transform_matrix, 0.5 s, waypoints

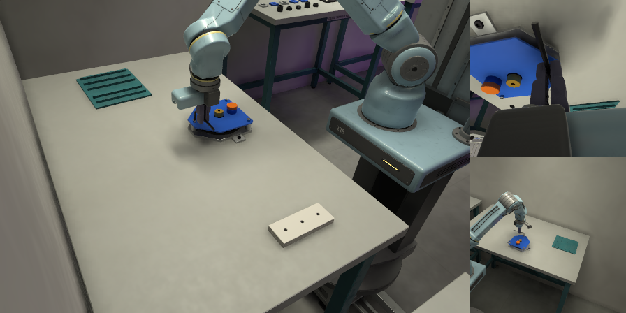R 577 -159 69, 1 -6 -100, 100 4 0, 4. Base. Camera 924 502 543, -44 -65 -62, -85 52 6
matrix: -0.038 0.999 0.007 0.577 0.998 0.039 -0.055 -0.159 -0.056 0.005 -0.998 0.069; gripper: 0.004
base: 0.000 0.000 0.000

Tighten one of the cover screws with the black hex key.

matrix: 0.320 0.947 0.000 0.591 0.947 -0.320 -0.002 -0.163 -0.002 0.001 -1.000 0.069; gripper: 0.000
